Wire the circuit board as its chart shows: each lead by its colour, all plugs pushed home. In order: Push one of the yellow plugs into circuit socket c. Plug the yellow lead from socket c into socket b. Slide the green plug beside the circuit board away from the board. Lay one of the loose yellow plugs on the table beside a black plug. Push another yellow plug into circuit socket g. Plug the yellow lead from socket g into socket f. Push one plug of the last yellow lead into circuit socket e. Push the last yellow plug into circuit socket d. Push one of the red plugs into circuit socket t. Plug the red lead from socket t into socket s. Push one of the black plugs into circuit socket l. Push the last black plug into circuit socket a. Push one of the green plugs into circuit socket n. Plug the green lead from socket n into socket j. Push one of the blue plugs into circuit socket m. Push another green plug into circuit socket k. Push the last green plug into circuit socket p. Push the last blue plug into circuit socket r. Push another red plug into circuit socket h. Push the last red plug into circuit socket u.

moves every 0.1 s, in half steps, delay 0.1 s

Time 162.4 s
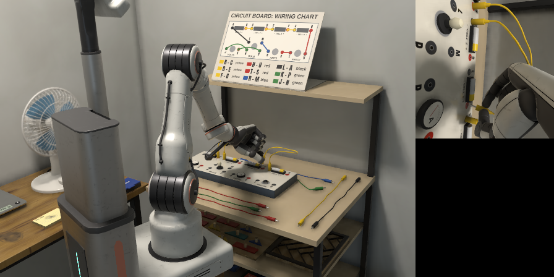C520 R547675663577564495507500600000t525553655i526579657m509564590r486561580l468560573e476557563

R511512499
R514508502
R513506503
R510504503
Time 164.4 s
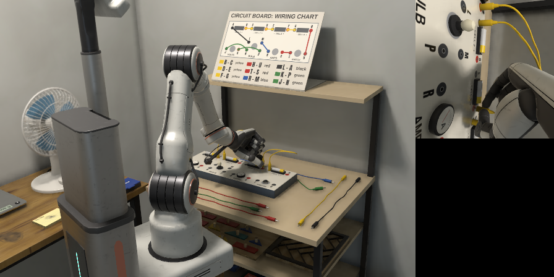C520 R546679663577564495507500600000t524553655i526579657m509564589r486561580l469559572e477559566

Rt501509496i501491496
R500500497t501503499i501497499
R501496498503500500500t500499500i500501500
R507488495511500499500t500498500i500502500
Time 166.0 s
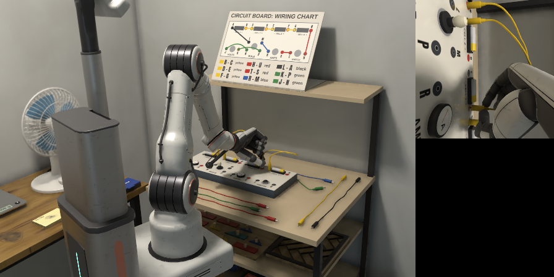C520 R547677663578563504507485599000t525553654i526580656m509562603r486557592l470556583e477558564

R500500497t502519490i503482489r500500496l501500496
R500504497i504482490m500500495r500500496l501501496
R498510499t503520489m500500496r500500496
R500514497m500500496r500501496l500501497
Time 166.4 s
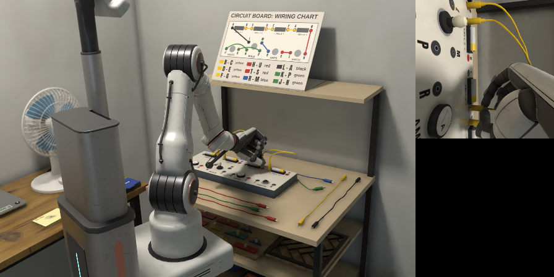C520 R547677663578563505507484598000t522554654i526577654m509562597r486557587l470557579e478558565

R500516497i503484492m500500496r500501496l500501497
R501518496
R501516496m500500496r499501496l500501497
R501520496m500501497l500501497
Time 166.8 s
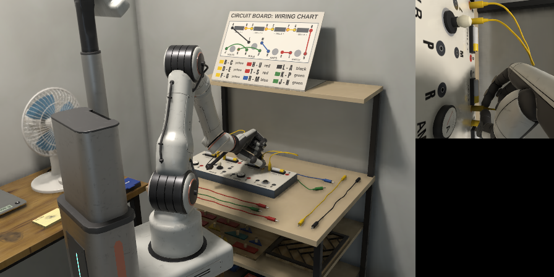C520 R547678664578563505507484598000t522554654i529578655m509562593r486558583l470558575e478559566

hold
R500520494t506519490i501483491m500502498r500502498l500501498
hold
hold
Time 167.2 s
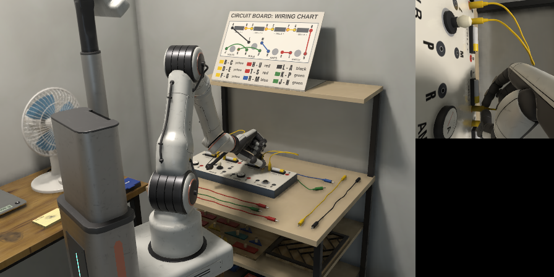C520 R547678664577563505507483598000t520554654i526577654m509564590r486560580l469559572e478559566

Rr499502499
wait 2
R501508496t504510496i502491496r501500500
R501498496t499500500i500499500r500499500
R500496494t500499500i500501500r500499500
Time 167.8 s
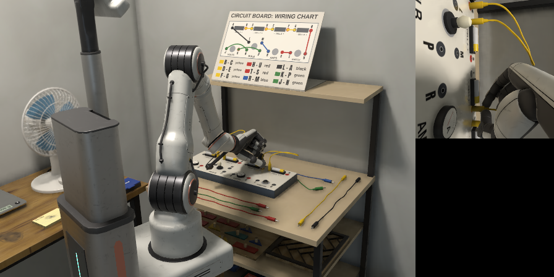C520 R547678664577563505507484599000t520554654i527578655m509564589r486561579l469559572e478559565

R498494496500500500500t500498500i500501500
R493486496t501498499i500502499
R485474495t500497499i500502499
R477460496t501494500i499506500m500499506r500500504l501498505
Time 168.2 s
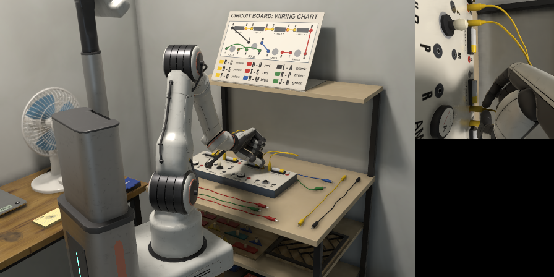C520 R545675663577563505507484599000t520551653i526580654m509564589r486560579l469559572e476557562

R474452496t503495501i499506502m500499508r500498505l500498504
R483468496i499505502m500500508r500496507l501497508
R493488496500500500500m500501506r500498508l500499505
Rt501499500m500501505l501500504
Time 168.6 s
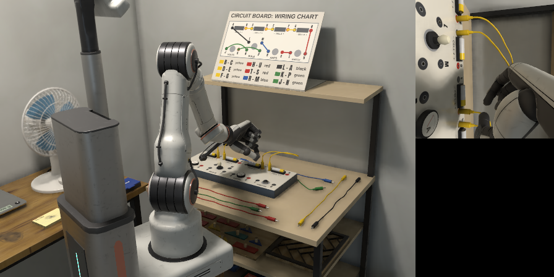C520 R541669663577563505507484599007t523546654i525587656m509563599r486556588l469556580e474555557

Rm500500503r500501505l501500502
Rt501500500m500500503r500500503l501500502
Rl500500502
R496488499502498501500m500500503r500500501l500500502
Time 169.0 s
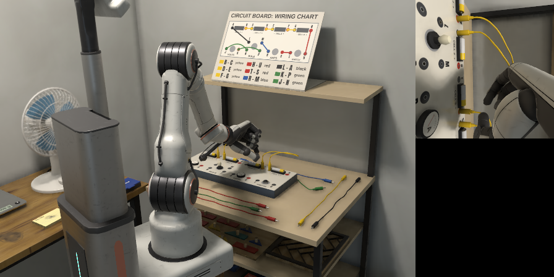C520 R541669663577563505507484599008t524546654i525587656m509563603r486557593l470556583e474555557

R483468501502492504500m500499502r500500501
R470446504502488507500m500499502l501499501
R461430503502484510500
R457424498501478514500
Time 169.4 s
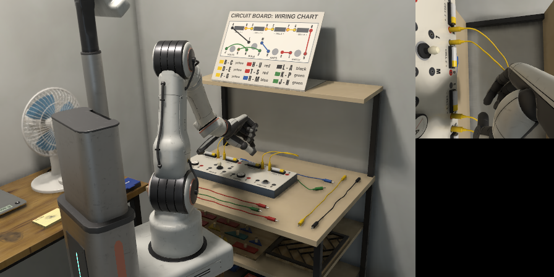C520 R535659664574566512499483599007t524546654i525587656m509562605r486557594l470556584e471552546

R457422489500472518500
R470436474497472521500
R490462462490474523500
R507486448483476523500
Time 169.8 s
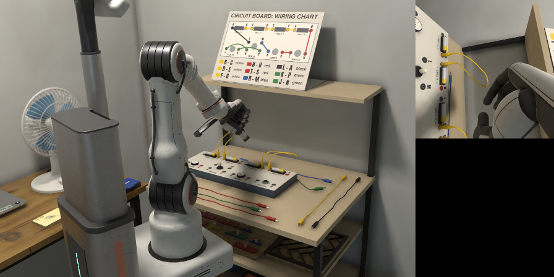C520 R528647660560576524481485597007t524546654i525587656m509562605r486557594l470555584e466551529

R519500438480478523500
R529510427476478524500
R533514425476478524500
R541520419473480525500
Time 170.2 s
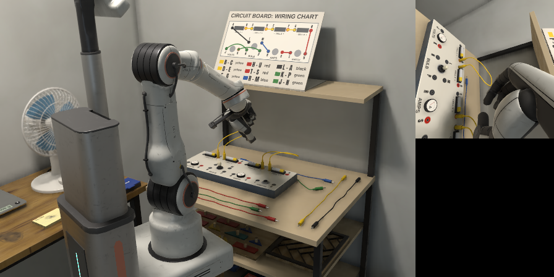C520 R531648646543588520465495594007t524546654i525587656m509562605r486557594l470555584e463551526

R549524415472480526500
R556530414472480526500
R560534412472478526500
R562536413472480526500
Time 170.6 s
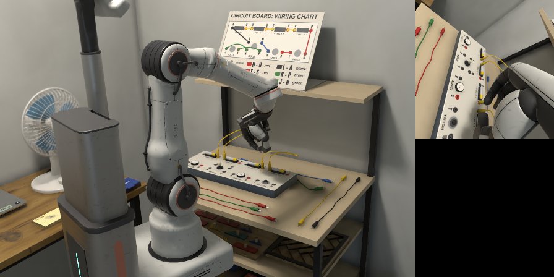C520 R541654627524597509450504587007t524546654i525587656m509562605r486557594l470555584e472551535

R560534415472480526500
R559536413472480526500
R560538412475480526500
R557542412475480526500
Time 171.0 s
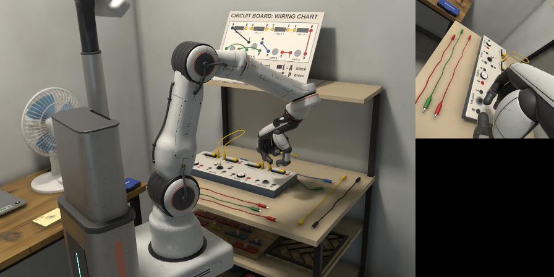C520 R553662608505600495436507576007t524546654i525587656m509562605r486557594l470555584e491555544

R553546414475480526500
R551554420475478526500
R547564424475478526500
R540568432476480524500
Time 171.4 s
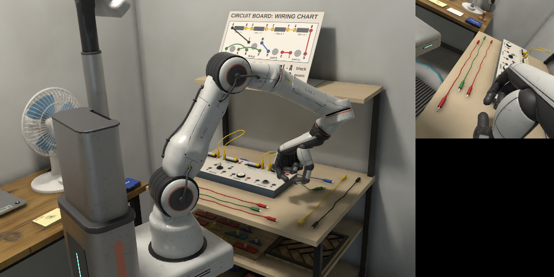C520 R564675588485596476422504562007t524546654i525587656m509562605r486557594l470555584e513567550

R534566442479482521500
R525556453483486517500
R517544465487490512500
R510528477492492506500
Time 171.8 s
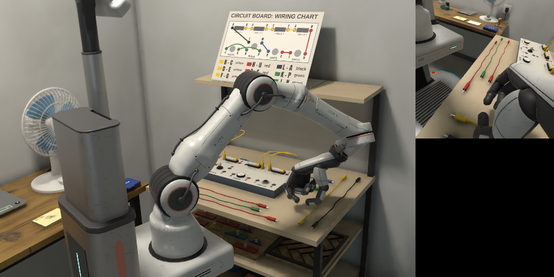C520 R568684579477591466417500555007t524546654i525587656m509562605r486557594l470555584e528580554

R503512490
hold
R500500500498500499500
hold
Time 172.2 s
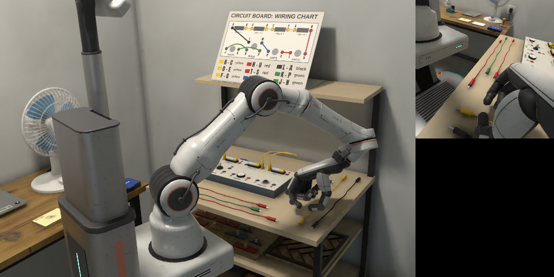C520 R569686577477590464416500554007t524546654i525587656m509562605r486557594l470555584e529582555

R498500499
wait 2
R497498500
hold
R497500500
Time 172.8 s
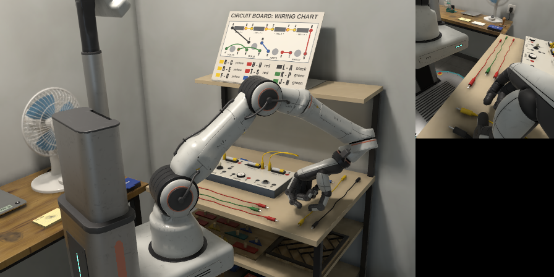C520 R569686577477590463416500554007t524546654i525587656m509562605r486557594l470555584e529581555

hold
hold
R492504482t500503500i500498500
R485512466t500501500i500499500
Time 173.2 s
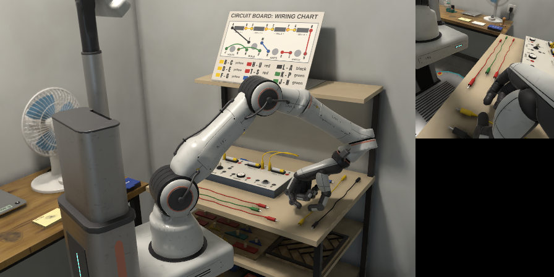C520 R568686577477590463416500554007t524546654i525587656m509562605r486557594l470555584e529581554

R484518463t500503499i500496499m500500498r500501497l500500498
R488522471t500499500i499500500m500500501r499500500l500500501
R493524484t500502499i500498499m499500500r500500499l501500500
R495522493t500500501i500499501m500500502r500500502l500500501
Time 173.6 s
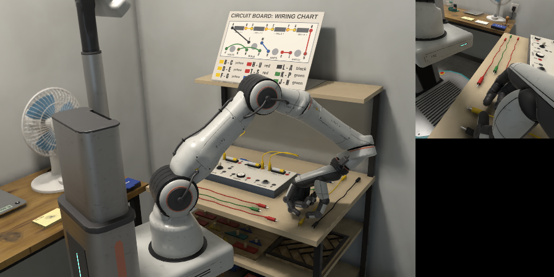C520 R566691570477590463416500554004t524548654i525585656m509562605r486557593l470555584e529580552

R497516497t500501500i500498499m500500501r500500501
R498514499t500503500i501496499m500500497r500500497l500501498
R497514497t499506498i501493497m500499495r500500496l501501496
Rt499503499i501495498r500500496
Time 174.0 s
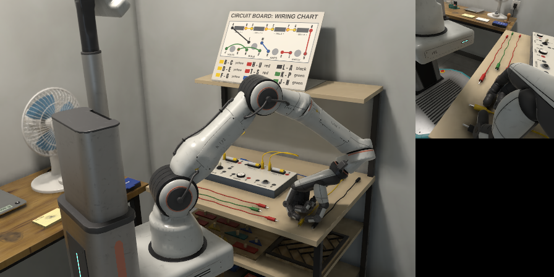C520 R566693570478590463416502554000t527553652i526581655m509561602r486557591l470556582e529580552

Rt498503500i500496499m500500495r500500496l501501496
Rt498504500i501495498m500500495r500500496l501501497
Ri501494498r500501496l501501497
Rt498505499m500500496r500501496l500501497
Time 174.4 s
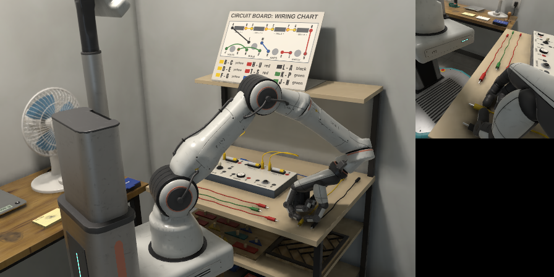C520 R566693570479590462416503554000t527553652i526581656m509561597r486557587l470557578e529580553

Ri501493497m500500496r500501496l500501497
Rm500500496r500501496l500501497
R497506497m500501497r499501497l500501497
R497500497
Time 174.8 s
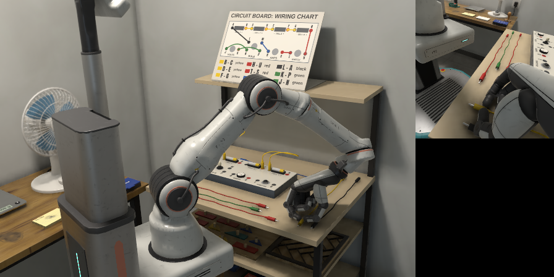C520 R566693570479590463416502554000t527553653i526581656m509561592r486558582l470559574e529580552

R497492497m500502498r499502498
R497486497
R498478499t500506498i501495498m500502498l500500499
R498476499t500504498i500497499m500501499r500502499
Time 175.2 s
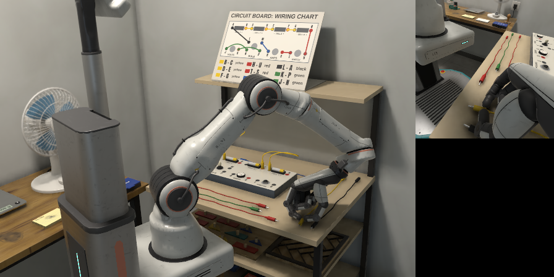C520 R565691570477590463416501554000t525553654i526580656m509563590r485560580l469559573e528579552

R498474499t500503499i500498500m500500501r500501500l501500501
R498476499m500499502r500500501l501499502
R498484499i501497499m500499503r500499502
R498494499t501503499i501496498
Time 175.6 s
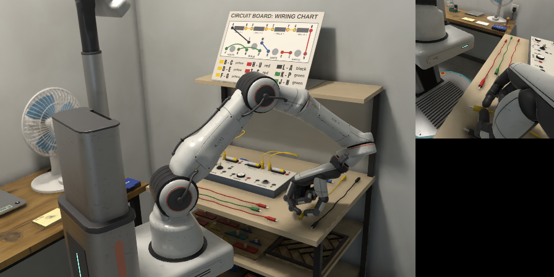C520 R565686570477590463416500554000t525553654i526581657m509563591r486560581l469558574e527577551

hold
hold
hold
R491478492500502500500t500504498
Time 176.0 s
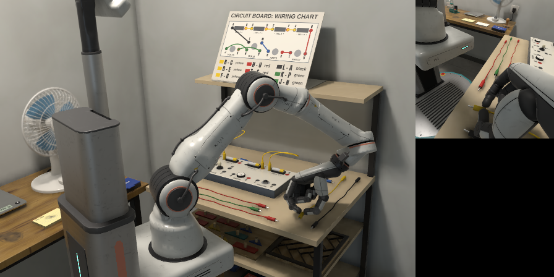C520 R565686570477590463416500554000t526553654i526580657m509563592r486560582l469558574e527578551

R479454485501502498500
R470432477503502497500t500505498m500501499r500500499
R461422472503504497500r500501499l501501499
R456414468504506495500t501506498i501495498m500501498r500501498l500501499
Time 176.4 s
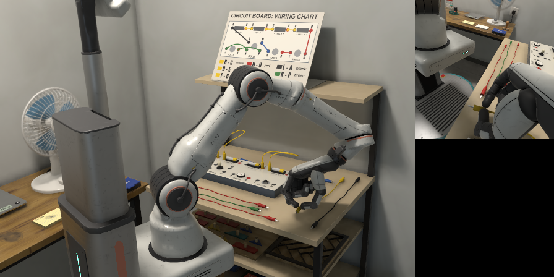C520 R560673566478591465417501556000t525553654i526580657m509564591r486560581l469559574e517568547

R451410465504506495500t501507497i501494497
R445406466504506495500i501493496l500500499
R444408467504506495500t501508496i501492496m500500499
R438410468505506494500t501509495i501491495
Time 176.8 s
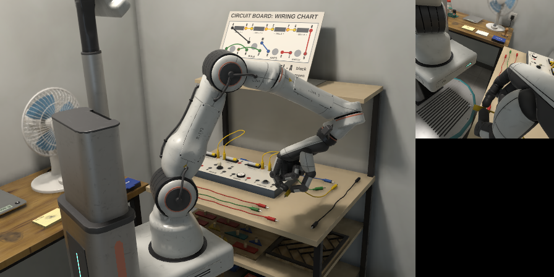C520 R550656560482593469419504558000t526554654i526580657m509564590r486561580l469559573e497556539

R435412471505506491500
R430414480505506491500
R427418490507508492500
R424430511508510494500
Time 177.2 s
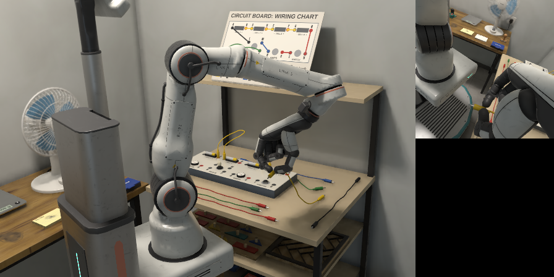C520 R534635555490596475423508563000t526554654i526580657m509564589r486561580l469559572e471551532

R423448537508510494500
R428468565511510496500
R437486583513510498500
R450500595514512499500
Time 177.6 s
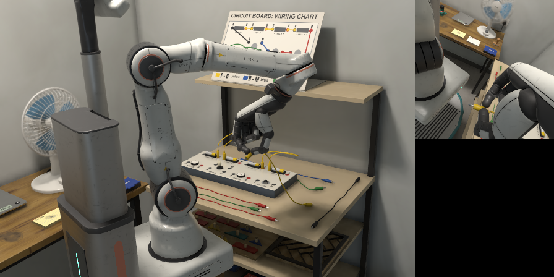C520 R521628566495598482427508568000t526554654i526580657m509564589r486561580l469559572e454552526

R464510601515514497500
R479522604518514494500
R494530603519514490500
R506534600522516487500
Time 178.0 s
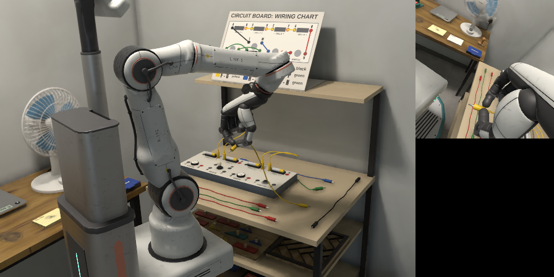C520 R514631588498600492434505575000t526554654i526580657m509564589r486561580l469559572e453552523

R512538600523516485500
R516542598521516484500
R519542598521516481500
R519542595523516480500
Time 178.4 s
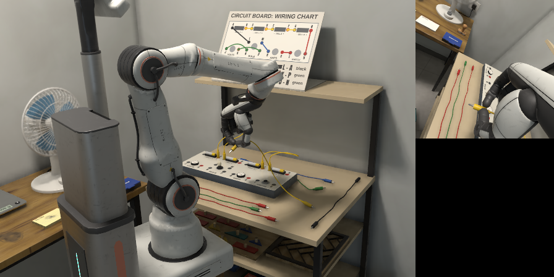C520 R518640610508600504443501582000t526554654i526580657m509564589r486561580l469559572e457552523

R519542598522518477500
R519544595520518477500
R519544595521520476500
R517544597521520476500
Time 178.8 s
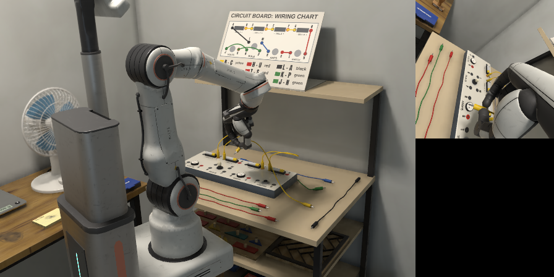C520 R523649632523596513454499589000t526554654i526580657m509564589r486561580l469559572e462551526

R517542597519522474500
R517542597515522473500
R514540588512522474500
R509528566510518479500
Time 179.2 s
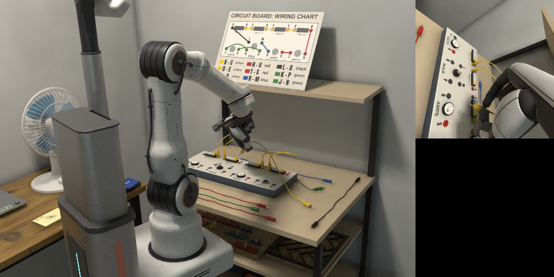C520 R528659654542589517469497595000t526554654i526581657m509564589r486561580l469559572e470551537

R503514539507512485500
R500504531506508487500
R500506531505508488500
R500506531503510490500
